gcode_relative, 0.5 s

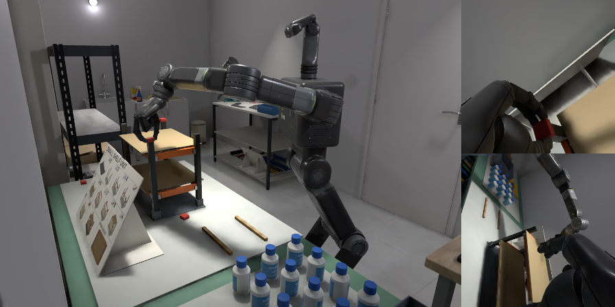R 304 -374 408, 46 30 -84, -6 95 30, 96, tips 15 -12 123, 23 106 124, 7 106 125, -10 40 66, -21 39 59. L 608 136 327, -8 4 -100, -90 -43 6, 22, tips 15 -27 124, 24 -63 125, 6 -63 125, -10 -42 56, -22 -42 51. Base. Camera 463 1211 598, -12 -95 -30, -99 13 0

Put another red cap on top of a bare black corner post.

T1 G91 G1 X-0.4 Y0.1 Z0.1
T2 G91 G1 X-1.6 Y0.4 Z-2.2 A-0.9 B-3.0 C0.1 S7.0
T2 M100 (ring) 0.5 -1.5 -0.6
